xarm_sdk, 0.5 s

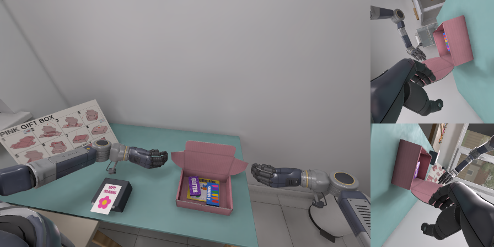R 499 -236 897, 74 53 -42, -58 81 1, 43, tips 15 18 125, 21 76 125, 4 76 125, -12 77 122, -27 79 109. L 495 197 897, 75 -51 -41, 56 83 0, 43, tips 15 -18 125, 21 -76 126, 4 -76 125, -13 -77 122, -27 -79 109. Base. Camera 116 15 1447, 74 13 -66, 17 -99 0
right.set_servo_cartesian([499.2, -236.1, 896.6, 178.6, 65.3, -145.7])
right.set_gripper_position(383)
right.move_thumb(15.2, 17.8, 124.6)
right.move_index(21.2, 75.9, 125.3)
right.move_middle(4.0, 76.2, 125.3)
right.move_ring(-12.4, 77.0, 121.5)
right.move_little(-27.5, 78.9, 108.9)
left.set_servo_cartesian([495.1, 197.1, 897.4, -179.6, 65.5, 146.0])
left.set_gripper_position(384)
left.move_thumb(15.0, -18.0, 124.8)
left.move_index(21.1, -76.4, 125.6)
left.move_middle(3.9, -76.2, 125.4)
left.move_ring(-12.7, -76.9, 121.7)
left.move_little(-27.2, -79.4, 109.2)
base.move(0.0, 0.0, 0.0)

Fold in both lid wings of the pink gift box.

right.set_servo_cartesian([496.1, -192.0, 897.1, 180.1, 65.4, -147.6])
right.move_thumb(15.3, 17.6, 124.6)
right.move_index(21.2, 76.0, 125.3)
right.move_middle(4.1, 76.2, 125.2)
right.move_ring(-12.4, 77.1, 121.6)
right.move_little(-27.5, 79.0, 108.9)
left.set_servo_cartesian([496.0, 151.2, 897.7, -180.3, 65.8, 144.8])
left.set_gripper_position(381)
left.move_thumb(14.9, -17.7, 124.8)
left.move_index(21.1, -76.4, 125.3)
left.move_middle(4.6, -76.5, 125.4)
left.move_ring(-12.8, -77.5, 121.6)
left.move_little(-27.2, -79.6, 109.2)
base.move(-0.2, 0.0, 0.0)
